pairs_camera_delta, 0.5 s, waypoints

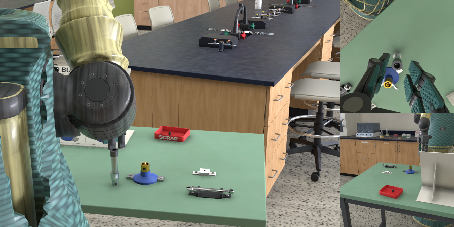R -170 79 1519, 0 95 32, -43 -29 85, 40. Camera 1575, 0 -95 -32

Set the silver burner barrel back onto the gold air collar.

position x=+0 y=+36 z=+12
